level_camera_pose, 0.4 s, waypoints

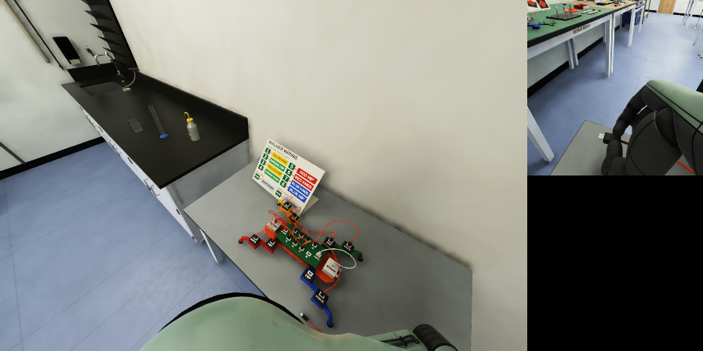R 466 822 -155, 41 86 -30, -64 4 -77, 1, tips 22 41 128, 24 69 130, 8 54 76, -14 52 67. Base. Head -24 44. Camera 869, 0 69 72, 100 0 0
R617705211541586470436504423001t500500500i500500500m500500500r500500500 B500500500 E500500

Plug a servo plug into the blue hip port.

R609683219556578472448507415000t501506498i501494496m500500501r500499501 E503500
